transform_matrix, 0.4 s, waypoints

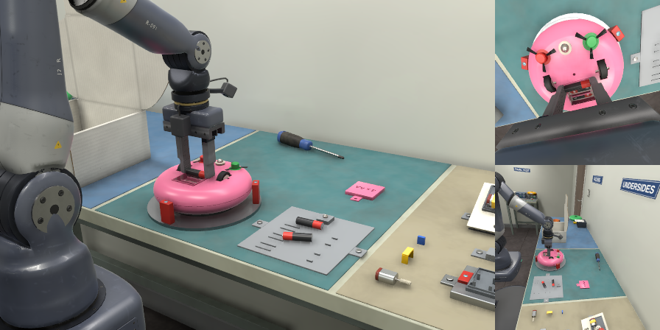R 403 -5 81, 1 0 -100, 1 -100 0, 49. Base. Camera -317 -677 464, 74 57 -36, 59 -80 -5
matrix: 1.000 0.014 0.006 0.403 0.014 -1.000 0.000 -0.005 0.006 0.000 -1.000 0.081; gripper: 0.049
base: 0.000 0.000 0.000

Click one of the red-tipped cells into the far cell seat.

matrix: 1.000 0.014 0.005 0.403 0.014 -1.000 0.000 -0.006 0.005 0.000 -1.000 0.080; gripper: 0.064
